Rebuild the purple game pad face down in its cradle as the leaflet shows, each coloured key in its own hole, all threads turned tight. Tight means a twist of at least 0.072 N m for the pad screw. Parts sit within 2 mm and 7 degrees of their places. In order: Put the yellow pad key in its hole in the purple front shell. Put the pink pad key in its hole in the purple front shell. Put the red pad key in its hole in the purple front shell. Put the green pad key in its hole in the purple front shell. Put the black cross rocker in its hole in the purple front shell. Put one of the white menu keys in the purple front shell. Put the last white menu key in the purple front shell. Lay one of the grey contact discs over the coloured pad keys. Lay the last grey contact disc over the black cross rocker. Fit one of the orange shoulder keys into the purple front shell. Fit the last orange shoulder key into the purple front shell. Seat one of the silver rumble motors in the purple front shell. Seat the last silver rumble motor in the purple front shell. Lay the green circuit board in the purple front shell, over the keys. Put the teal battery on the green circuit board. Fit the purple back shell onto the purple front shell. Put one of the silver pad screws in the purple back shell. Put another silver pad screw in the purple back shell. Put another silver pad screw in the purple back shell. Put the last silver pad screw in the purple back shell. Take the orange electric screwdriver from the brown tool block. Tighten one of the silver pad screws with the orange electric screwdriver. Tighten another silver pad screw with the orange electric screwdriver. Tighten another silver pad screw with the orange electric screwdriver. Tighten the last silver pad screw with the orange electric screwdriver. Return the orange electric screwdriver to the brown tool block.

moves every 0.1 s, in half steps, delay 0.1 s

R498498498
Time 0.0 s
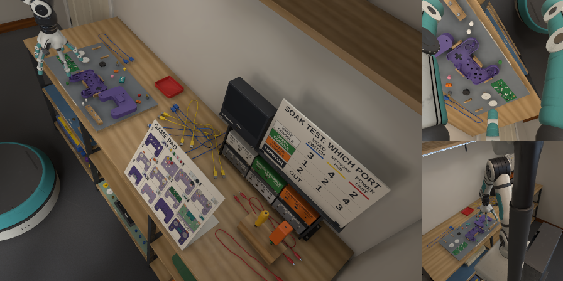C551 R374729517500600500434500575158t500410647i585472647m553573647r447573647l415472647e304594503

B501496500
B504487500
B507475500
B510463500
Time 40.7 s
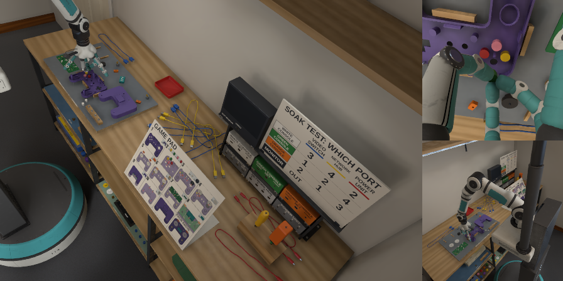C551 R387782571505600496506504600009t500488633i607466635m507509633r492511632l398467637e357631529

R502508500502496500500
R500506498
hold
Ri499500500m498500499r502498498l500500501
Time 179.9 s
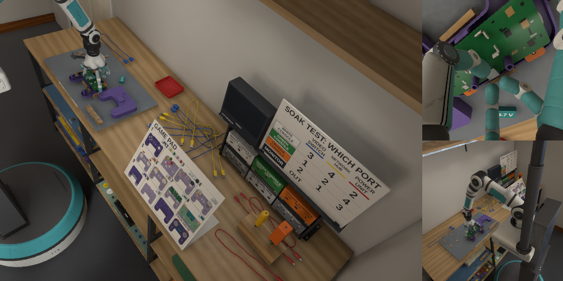C551 R398785561500600500578500563020t500482633i604466637m511514633r489514633l395466636e367633523

Ri508497493l493498494
Ri506498495l496499496
hold
Rl497499497
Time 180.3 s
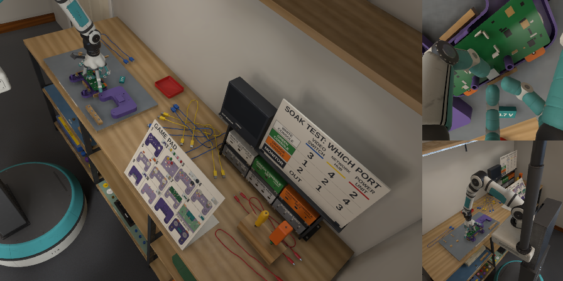C551 R398785561500600500578500563022t500481633i612463630m511515633r489515633l391465633e367633523

Ri501500499l498499498
hold
R502496498t500502500m499499500r501498500l497499497
R508490500500496500500t500505500m497496500r503496500
R520484503500492500500t500505500r503496500
R542482509500488500500t500505500m497496500r503496500
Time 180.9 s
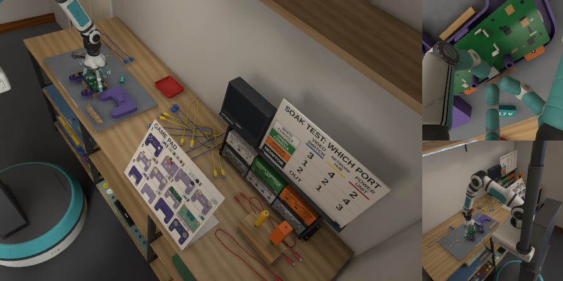C551 R399784562500600500577500564019t500483633i613463629m510514633r490514633l391464632e367633523

R562486514500482500500t500504500m497496500r503496500
R578492518502478500500t500502499i499500501m499498499r502498499
R583498520502478500500t500501500i499500500m499499500
R576498518500480500500t500501499m499499499r501499499
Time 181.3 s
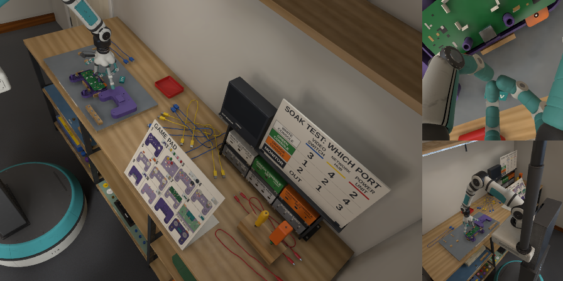C551 R415782566500600501567500575008t500489632i613463629m507510633r493509633l391464632e373639521

R562498514500482498500t500503498i498501502m498498498r502497498l498499498
R544498509500488498500t500501500i501500499m499500500r501500500l497499497
R526498505500492500500t500501499i500500501m498498499r501499499l498499498
R512498500t500499502i501500499m499500501r501500501l496499496
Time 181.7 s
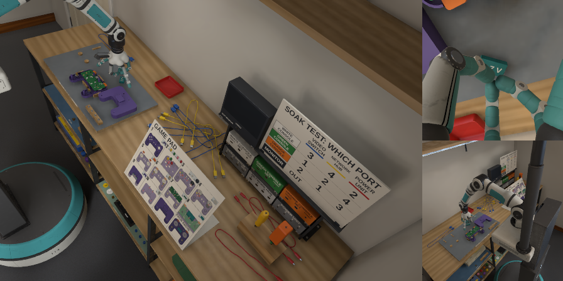C551 R426782569500600500558500581005t500491631i611464630m507509632r493508632l391464632e376644520

Rt500499501
Rr501500500
hold
R500500498
R500510498
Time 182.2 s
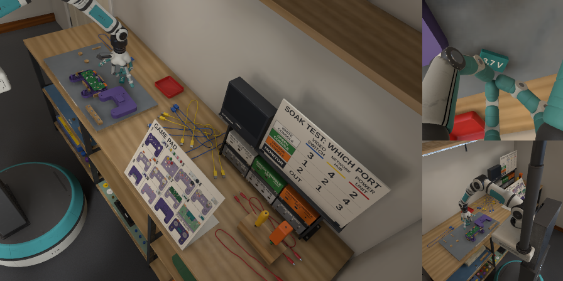C551 R428782569500600500556500583006t500490632i612464629m507509633r493508633l390464632e377645520

R500522500
R500532500
R500534498
R500526496
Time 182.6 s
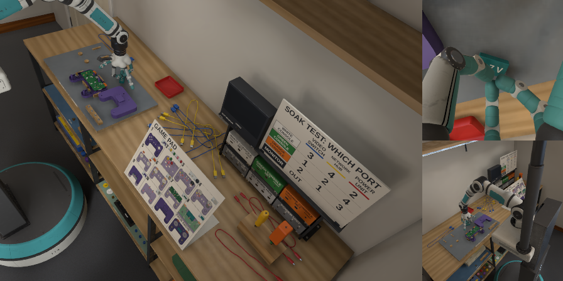C551 R428788570500600500556500583006t500490632i612464629m507509633r493508633l390464632e378651522

R500516498
R498508506
R498502514m499500500
R497500522
